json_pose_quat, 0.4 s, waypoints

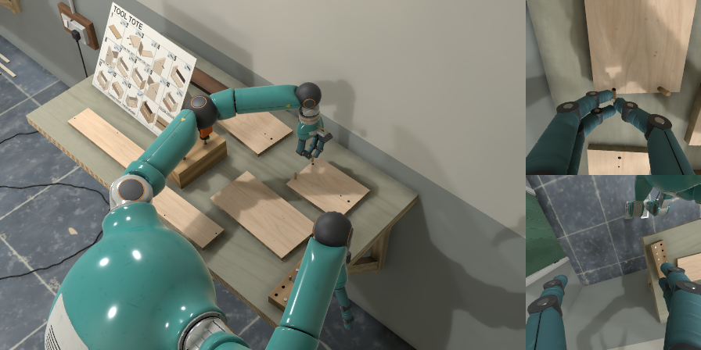R 317 -304 326, 0 0 -100, 0 100 0, 126, tips 0 -75 146, 12 74 147, -12 74 147. L 659 257 58, 4 -3 -100, -99 -17 -4, 0, tips 0 9 145, 12 -9 147, -12 -3 145. Base. Camera -165 -908 1605, 32 57 -76, 85 -52 -3
{"right": {"position": [0.317, -0.304, 0.326], "rotation": [0.000, 0.001, 1.000, 0.000], "gripper": 0.126, "thumb": [0.000, -0.075, 0.146], "index": [0.012, 0.074, 0.147], "middle": [-0.012, 0.074, 0.147]}, "left": {"position": [0.659, 0.257, 0.058], "rotation": [0.001, -0.763, 0.645, -0.026], "gripper": 0.000, "thumb": [0.000, 0.009, 0.145], "index": [0.012, -0.009, 0.147], "middle": [-0.012, -0.003, 0.145]}, "base": [0.000, 0.000, 0.000]}

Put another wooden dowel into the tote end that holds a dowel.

{"left": {"position": [0.660, 0.257, 0.056], "rotation": [0.003, -0.763, 0.645, -0.032], "thumb": [0.000, 0.006, 0.144], "index": [0.012, -0.004, 0.145]}}
